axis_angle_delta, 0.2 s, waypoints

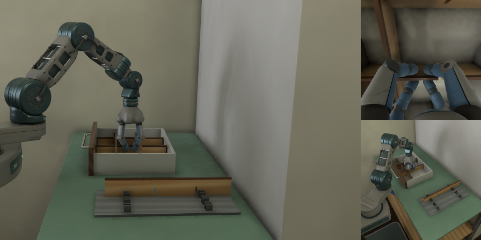R 544 324 63, 2 -6 -100, 70 -71 6, 22, tips 0 -21 156, 20 0 157, 0 20 157, -20 0 156. Base. Camera 458 -1454 534, 15 97 -20, 99 -15 4

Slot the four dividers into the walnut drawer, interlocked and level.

position: 0.0 0.0 0.1; gripper: 2.9; thumb: 0.0 -0.2 0.1; index: 0.4 0.0 0.0; middle: 0.0 0.4 0.0; ring: -0.4 0.0 0.1
base: 0.0 0.0 0.0
